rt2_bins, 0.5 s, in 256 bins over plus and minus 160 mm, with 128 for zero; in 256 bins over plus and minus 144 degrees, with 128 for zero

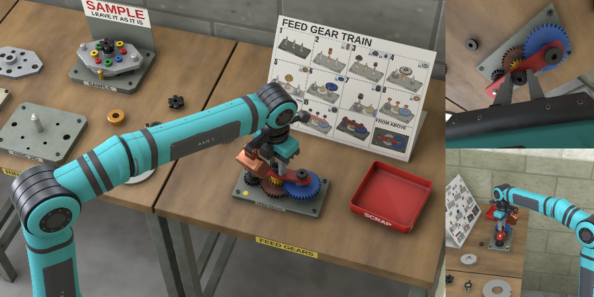R 559 -410 97, 0 0 -100, -39 -92 0, 27. Camera -524 -809 1565, 57 29 -77, 36 -93 -8

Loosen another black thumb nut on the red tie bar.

0 128 128 128 128 128 181 202
